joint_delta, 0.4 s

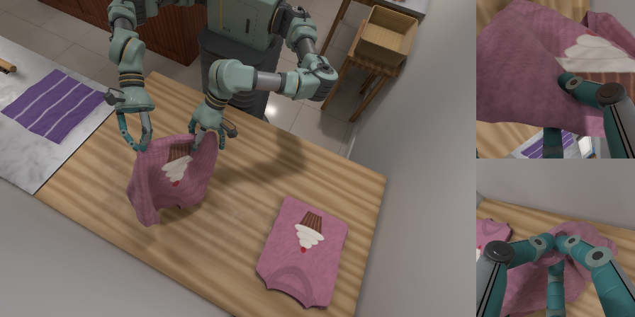R joints 105 8 -90 53 -106 53 -38, 770 54 416, 68 49 -55, 2 -76 -65, 4, tips 0 -10 146, 3 4 148, -13 8 145. L joints 102 33 -85 89 -128 91 44, 654 143 326, 51 -16 -84, 84 28 46, 59, tips 0 11 148, 79 -46 142, -5 -8 146. Torso joints 371. Base. Camera 963 391 1003, -43 -15 -89, -45 89 7

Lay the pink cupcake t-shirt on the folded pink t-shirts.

R482590479654450481592519t500523485i470481473m526485481 L474482481575454503573485t500495498i500500500m500505499 B500500500
